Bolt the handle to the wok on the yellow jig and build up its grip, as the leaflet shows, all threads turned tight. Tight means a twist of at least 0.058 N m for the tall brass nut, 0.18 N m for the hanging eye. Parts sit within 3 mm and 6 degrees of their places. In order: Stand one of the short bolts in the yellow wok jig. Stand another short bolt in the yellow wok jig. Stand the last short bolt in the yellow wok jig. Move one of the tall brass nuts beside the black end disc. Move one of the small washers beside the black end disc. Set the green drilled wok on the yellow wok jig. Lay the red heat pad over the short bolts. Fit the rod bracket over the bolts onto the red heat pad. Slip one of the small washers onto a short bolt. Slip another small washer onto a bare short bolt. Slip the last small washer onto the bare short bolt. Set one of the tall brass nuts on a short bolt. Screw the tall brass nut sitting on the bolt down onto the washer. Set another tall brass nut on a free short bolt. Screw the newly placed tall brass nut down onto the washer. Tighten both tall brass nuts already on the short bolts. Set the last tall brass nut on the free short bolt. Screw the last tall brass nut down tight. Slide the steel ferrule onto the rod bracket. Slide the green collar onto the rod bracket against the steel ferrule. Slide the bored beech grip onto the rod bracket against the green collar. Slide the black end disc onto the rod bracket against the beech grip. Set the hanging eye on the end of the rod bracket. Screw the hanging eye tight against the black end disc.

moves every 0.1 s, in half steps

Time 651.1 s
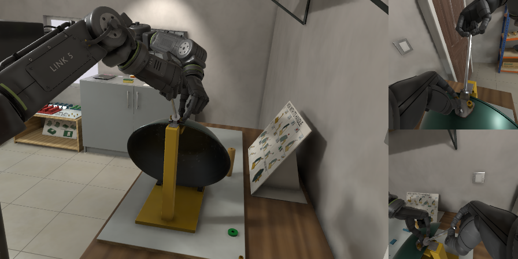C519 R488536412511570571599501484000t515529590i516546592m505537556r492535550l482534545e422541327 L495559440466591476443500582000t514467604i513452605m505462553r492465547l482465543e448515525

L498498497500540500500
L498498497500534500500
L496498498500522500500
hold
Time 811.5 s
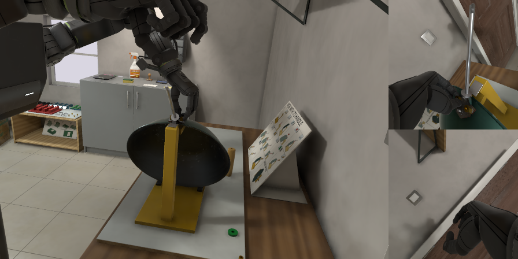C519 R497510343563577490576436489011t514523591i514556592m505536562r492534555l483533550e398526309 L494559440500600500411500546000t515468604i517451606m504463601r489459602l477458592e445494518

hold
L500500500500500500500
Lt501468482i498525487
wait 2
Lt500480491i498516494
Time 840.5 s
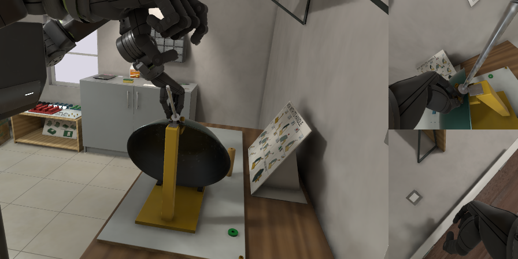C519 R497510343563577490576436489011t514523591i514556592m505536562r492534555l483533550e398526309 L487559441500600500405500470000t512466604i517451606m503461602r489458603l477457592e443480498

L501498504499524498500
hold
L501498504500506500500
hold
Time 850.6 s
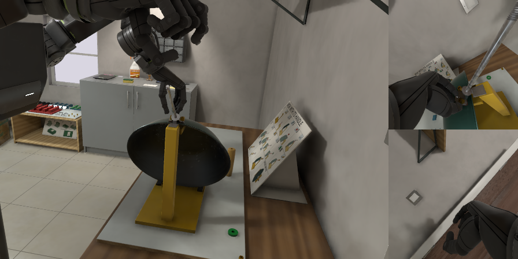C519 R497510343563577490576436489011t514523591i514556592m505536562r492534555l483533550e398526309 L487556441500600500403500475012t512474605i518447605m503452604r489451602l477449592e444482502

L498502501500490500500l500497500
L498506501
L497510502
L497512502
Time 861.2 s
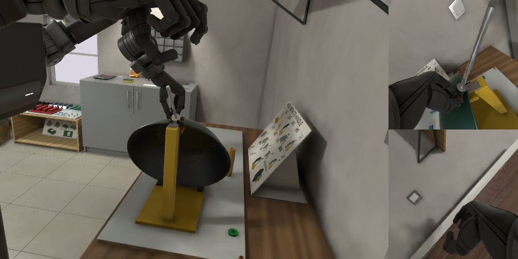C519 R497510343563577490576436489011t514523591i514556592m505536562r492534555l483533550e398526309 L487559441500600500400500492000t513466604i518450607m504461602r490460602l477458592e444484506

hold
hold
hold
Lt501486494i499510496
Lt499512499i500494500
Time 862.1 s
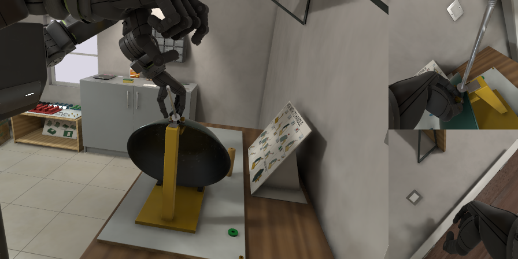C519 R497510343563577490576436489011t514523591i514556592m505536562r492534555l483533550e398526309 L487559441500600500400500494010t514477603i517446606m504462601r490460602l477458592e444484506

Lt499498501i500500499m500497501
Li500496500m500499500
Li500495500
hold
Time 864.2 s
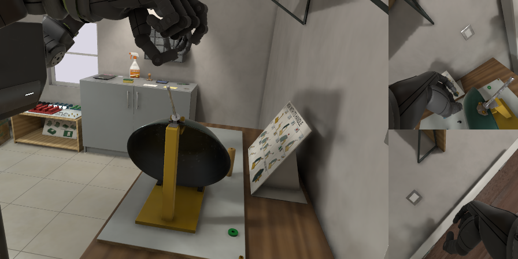C519 R497510343563577490576436489011t514523591i514556592m505536562r492534555l483533550e398526309 L487517440500600500400500494012t513474605i517438604m504462601r490460602l477458592e429469508

hold
hold
hold
Lt500501500
Lt500504501i500496502m500501498
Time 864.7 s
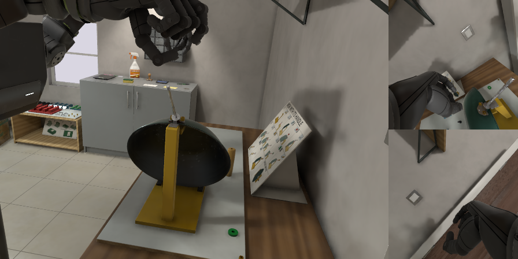C519 R497510343563577490576436489011t514523591i514556592m505536562r492534555l483533550e398526309 L487516440500600500400500494012t513474605i517438604m504462601r490460602l477458592e429469508

Lt499515502i498487503m500506488r501507493l502502499
Lt500527500i497479501m500506474r503513476l508511488
Lt500530498i496480498m501501467r503509462l509513471
Li497488498m501496474r501500465l504507463
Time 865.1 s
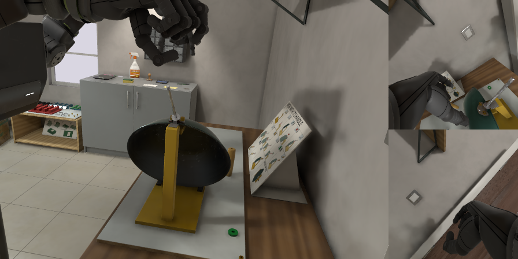C519 R497510343563577490576436489011t514523591i514556592m505536562r492534555l483533550e398526309 L487516440500600500400500494048t513502605i514415605m505467570r493473570l485471572e429469508

Lt500513497i498493498r499494478l499499472
hold
Ll499497495
B500499499
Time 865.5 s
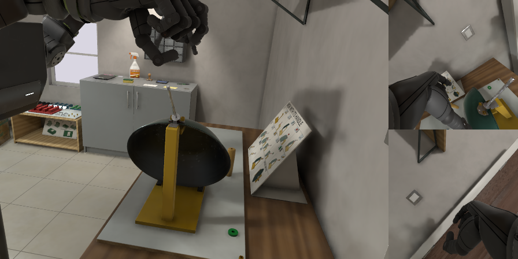C519 R497510343563577490576436489011t514523591i514556592m505536562r492534555l483533550e398526309 L487516440500600500400500494060t513510603i512411604m505464562r492467556l483468551e429469508

Lr499500499 B499492491
B497480476
B494466461
B491456449
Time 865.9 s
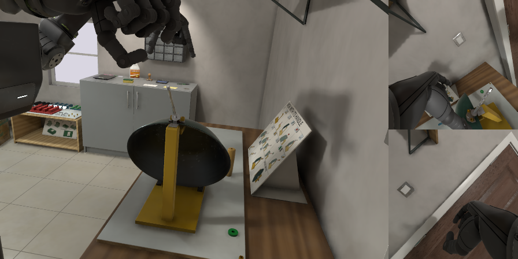C519 R490509330562577486575436485011t514523591i514556592m505536562r492534555l483533550e387526299 L486517427500600499400500500061t512511603i512411604m505464562r491467556l482467550e431469496

B490451443
B491452444
B492458451
B494468463
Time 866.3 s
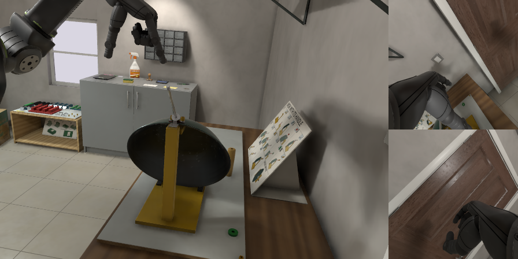C519 R461510287560577477571436472011t514523591i514556592m505536562r492534555l483533550e358526277 L473516384500600501401500516061t513511603i512411604m505464562r491467556l482467550e433469464

B497483479
B499492490
B501488485
B503474471
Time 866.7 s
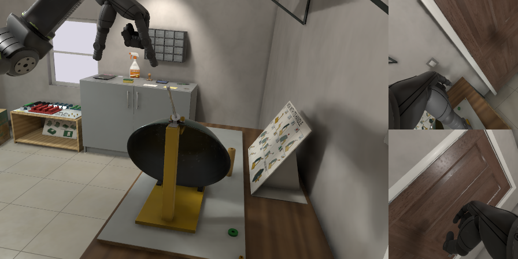C519 R454509279558577473570436469011t514523591i514556592m505536562r492534555l483533550e349526271 L471517375500600499402500521061t513511603i512411604m505464562r491467556l482467550e433470455

B504461456
B504453447
B504450444
B503453448
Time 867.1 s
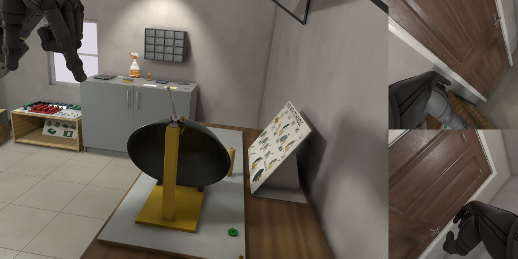C519 R422511239553577465564436457011t514523591i514556592m505536562r492534555l483533550e322526255 L455517331500600501407500537061t513511603i512411604m505464562r491467556l482467550e433469422

B503461457
B502473469
B501487485
hold
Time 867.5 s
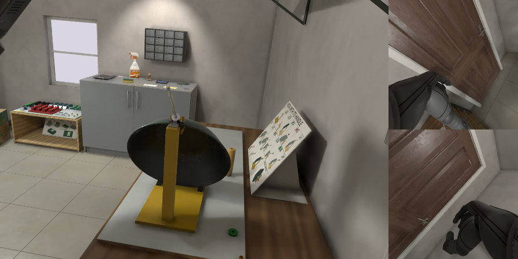C519 R406510226550577460560436452011t514523591i514556592m505536562r492534555l483533550e304526246 L446516315500600500410500544061t513511603i512411604m505464562r491467556l482467550e430469404

hold
hold
hold
hold
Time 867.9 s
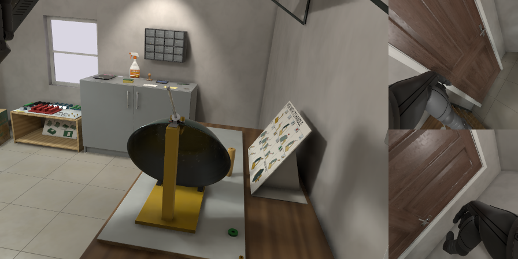C519 R407510227550577460561436453011t514523591i514556592m505536562r492534555l483533550e304526246 L447516316500600500410500544061t513511603i512411604m505464562r491467556l482467550e430469403

L507512507500498500500t500491501i500504501
R501498504 L524528522500496500500t500485501i500510501
L547552538500492500500t500484501i500511501
L563570547499490498500t500487500i500512500
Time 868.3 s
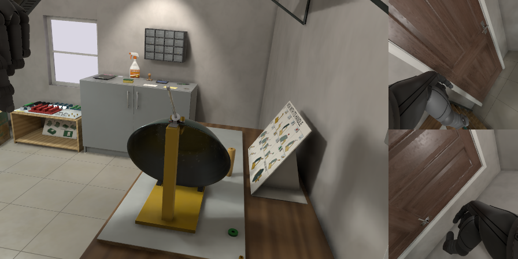C519 R407510227550577460560436453011t514523591i514556592m505536562r492534555l483533550e304526246 L451522319500600500409500542041t513496604i513422605m505464562r491467556l482467550e432471405

R501498504 L572582553499488498500t500487500i500513500e533536531
L575588556499486498500t500487500i500513500e533538531
L576592557501486497500t500487500i500513500e532540529
L576592557501486497500t500491500i500512500e540556531
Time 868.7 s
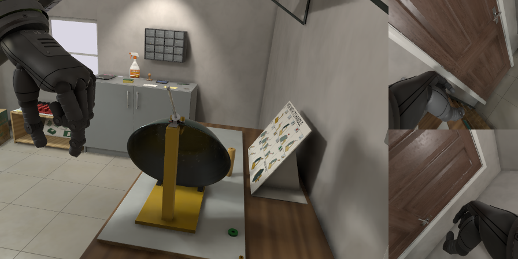C519 R407510227550577460560436453011t514523591i514556592m505536562r492534555l483533550e304526246 L463535327501600500406501535020t513483604i512436605m505464562r491467556l482467550e438477411

L578594559501486497500t500501500i500504500e543568532
L579594558500486500500t501494498i501509498m500500499r500499499l500500499e547580534
L579594558499486498500t500501500i500502500m500499500r500499500l499500500e542584534
L579592558501486497500t500497500i500503500l500501500e539588534
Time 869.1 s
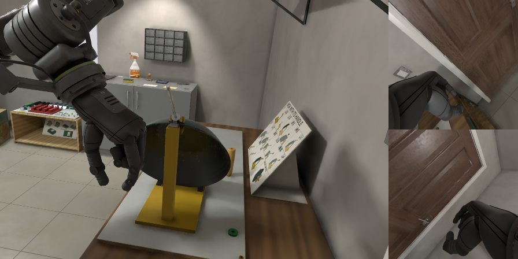C519 R407510227550577460561436453011t514523591i514556592m505536562r492534555l483533550e304526246 L478553337501600500404501527012t513478604i513444605m505463562r491466555l482467550e445490417

L576594557501484497500i500500501m500500501l500500501e533586528
L574594557501482497500t501487497i502512497m500500499r500500499l501500499e528584524
L574596557501480497500t500499500i500501500m500500501r500501500l501500500e522576519
L573598555501480497500t500494499i500506499m500500499l500500499e519576514
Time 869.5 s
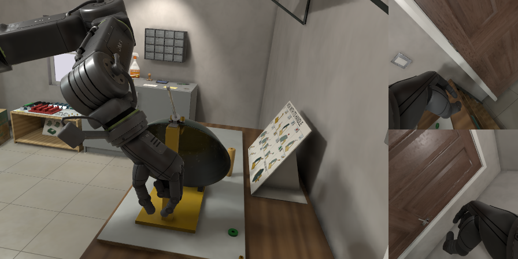C519 R407510227550577460560436453011t514523591i514556592m505536562r492534555l483533550e304526246 L491569347502600501401502517003t513472603i514449604m505463562r492466555l482467550e450504422

L572600553501478497500t501487495i502513495m500500498r500500498l500500498e516572506
L570602552499476498500t499503501i499497501m500500501r500499500l500499500e514574500
L570602552499474498500m500500501r500500501l500500501
L570602552498474497500
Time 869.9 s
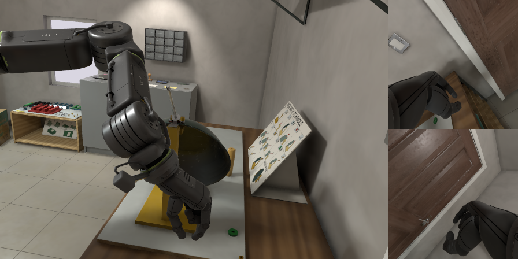C519 R407510227550577460561436453011t514523591i514556592m505536562r492534555l483533550e304526246 L504587356502600501400502503005t512473604i513448605m505463562r492466555l482467550e452516423

L568600551499476496500
L569600550499476496500
L570598552501476497500i500499500
L571596556501474497500
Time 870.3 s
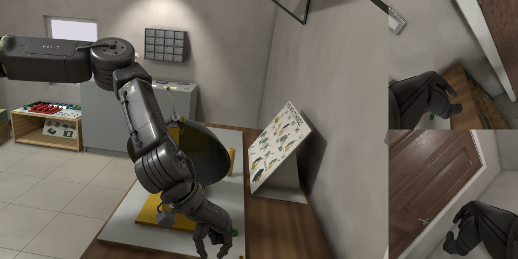C519 R407510227550577460560436453011t514523591i514556592m505536562r492534555l483533550e304526246 L515602363503600502401503490008t512476604i513446605m505463562r492467556l482467550e454525419

L570584569501470497500
L569570582499468496500
L566548595499466496500
L561534606498464497500
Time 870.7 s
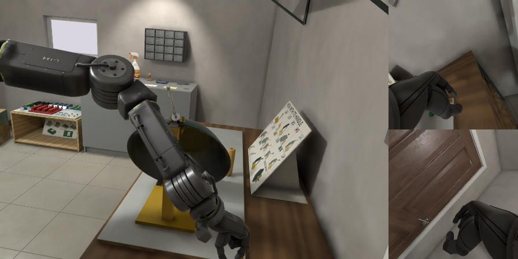C519 R407510227550577460561436453011t514523591i514556592m505536562r492534555l483533550e304526246 L528616379504600503405505470009t512476604i513446605m505463562r492467556l482467550e454535415

L554528603499466496500
L545530593499470496500
L530536559499480496500
L516536531
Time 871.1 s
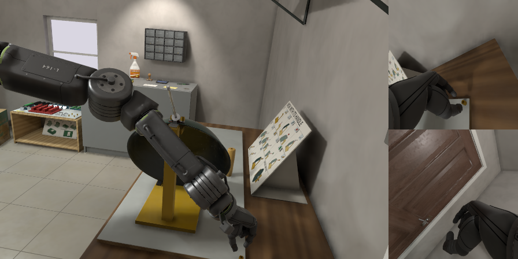C519 R407510227550577460561436453011t514523591i514556592m505536562r492534555l483533550e304526246 L536622393505600503411506456009t512476604i513446605m505463562r492467556l482467550e453542413

L505526511499496498500
L499512503
hold
hold
L497498499
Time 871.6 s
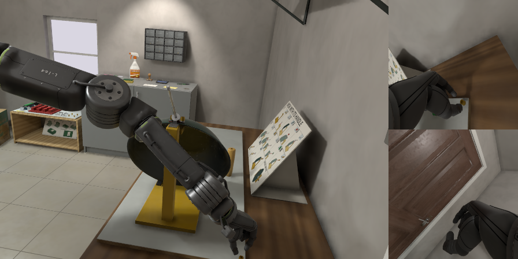C519 R407510227550577460560436453011t514523591i514556592m505536562r492534555l483533550e304526246 L536625394505600503411506455009t512476604i513446605m505463562r492467556l482467550e453545410

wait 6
L497496499
hold
hold
hold
L499510506
L502524506
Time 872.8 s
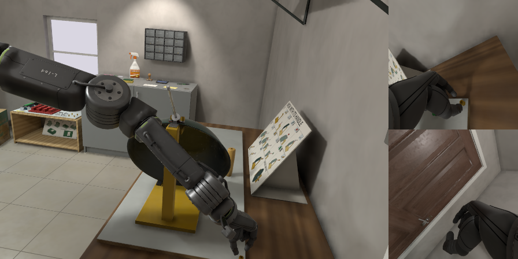C519 R407510227550577460561436453011t514523591i514556592m505536562r492534555l483533550e304526246 L536625393505600503411506455009t512476604i513446605m505463562r492467556l482467550e453545410

L503532508
L501530504
hold
L497508502
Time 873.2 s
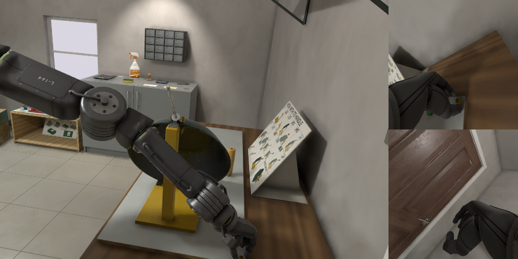C519 R407510227550577460561436453011t514523591i514556592m505536562r492534555l483533550e304526246 L537630394505600503411506455009t512476604i513446605m505463562r492467556l482467550e451551405

hold
hold
hold
Lt501497500i500502500
Lt500495500i500505500
